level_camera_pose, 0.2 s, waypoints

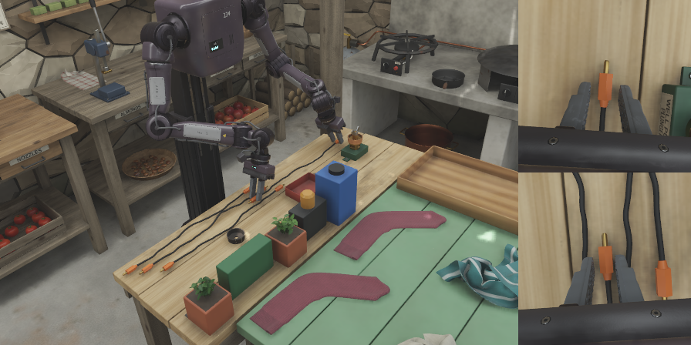R -85 996 1368, -18 92 -34, -73 10 68, 22. L 248 995 1728, 32 92 21, 72 -10 -69, 30. Base. Camera 1014, -4 55 84, 100 7 0
R479749592482592466427510568022 L562749682532592521572490431030 B500500500

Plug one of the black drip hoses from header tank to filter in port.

R478749592481592466427510568000 L562749682532592521572490431000
